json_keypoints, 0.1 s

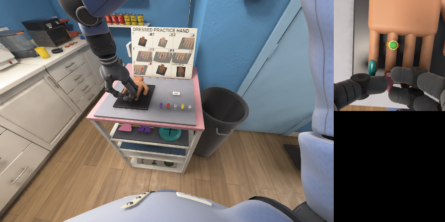R 545 221 69, 6 -1 -100, -7 -100 0, 1, tips 0 -13 158, 15 11 160, -15 10 160. Camera 134 1 431, 67 2 -74, 3 -100 0
{"arm": {"points": [537.5, 221.6, 189.1, 545.9, 230.9, 69.3, 544.5, 210.2, 69.4], "thumb": [0.0, -13.1, 158.0], "index": [15.2, 10.6, 159.8], "middle": [-15.2, 9.7, 159.7]}}

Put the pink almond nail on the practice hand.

{"arm": {"points": [537.1, 221.4, 186.0, 545.7, 230.4, 66.3, 544.4, 210.5, 66.3], "thumb": [0.0, -10.7, 156.5], "index": [15.2, 7.7, 158.2], "middle": [-15.2, 8.2, 158.5]}}
